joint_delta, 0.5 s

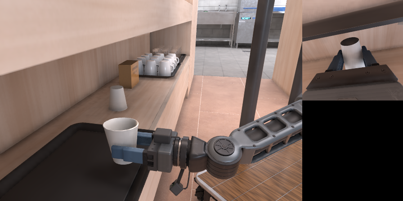R joints 68 -20 -55 87 55 37 -66, 781 -98 89, 70 -72 -1, 72 70 0, 56. Torso joints 167. Camera 959 324 370, -49 -80 -35, -85 52 -1

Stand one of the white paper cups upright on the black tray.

R497517496472496513521498
